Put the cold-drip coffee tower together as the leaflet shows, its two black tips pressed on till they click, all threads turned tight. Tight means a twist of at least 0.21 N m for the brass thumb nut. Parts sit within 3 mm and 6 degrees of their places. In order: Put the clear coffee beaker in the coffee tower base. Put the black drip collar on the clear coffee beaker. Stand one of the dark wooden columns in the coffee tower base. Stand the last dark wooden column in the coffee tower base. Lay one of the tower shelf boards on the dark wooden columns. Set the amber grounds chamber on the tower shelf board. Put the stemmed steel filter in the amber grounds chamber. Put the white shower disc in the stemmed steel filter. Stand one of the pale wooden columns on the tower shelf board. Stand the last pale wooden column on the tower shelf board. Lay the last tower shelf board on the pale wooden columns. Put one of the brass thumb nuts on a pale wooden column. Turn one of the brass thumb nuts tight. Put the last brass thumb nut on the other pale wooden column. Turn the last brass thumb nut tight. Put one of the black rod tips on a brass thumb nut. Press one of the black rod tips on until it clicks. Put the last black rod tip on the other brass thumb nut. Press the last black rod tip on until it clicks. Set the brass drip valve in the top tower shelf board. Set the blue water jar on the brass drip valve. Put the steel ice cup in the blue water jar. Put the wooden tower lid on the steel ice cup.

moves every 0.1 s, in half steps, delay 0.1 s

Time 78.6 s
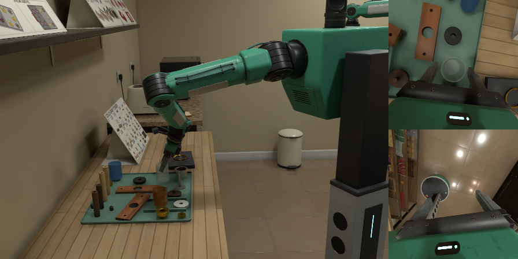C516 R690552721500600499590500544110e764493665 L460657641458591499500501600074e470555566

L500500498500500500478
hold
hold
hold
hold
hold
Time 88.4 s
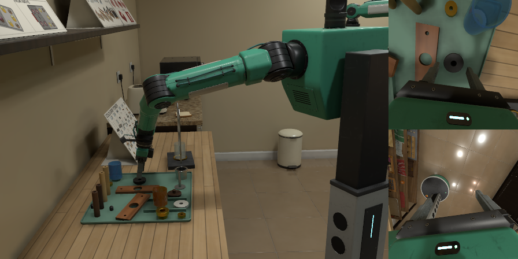C516 R690552721500600499590500544110e764493665 L437663638483598499501501600068e470556565

L500508498
L498518499500500498500
L496524499
L496526499
L498522499
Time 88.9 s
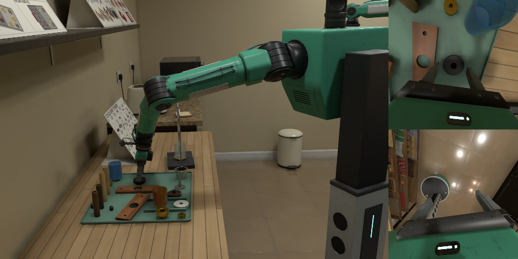C516 R690552721500600499590500544110e764493665 L436667638484599499501502600068e471558567

L498512499
L500504498
L502500500502500500484
hold
hold
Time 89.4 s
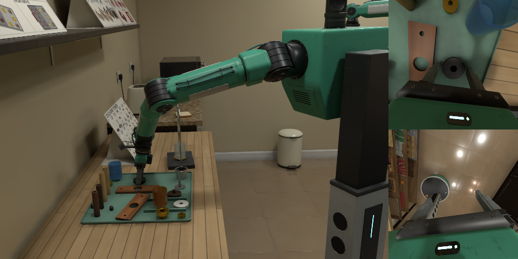C516 R690552721500600499590500544110e764493665 L436670638484599499501501600058e471560569

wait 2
L501494498500500502494
L501490498
L501482498
L502474500
L505462503
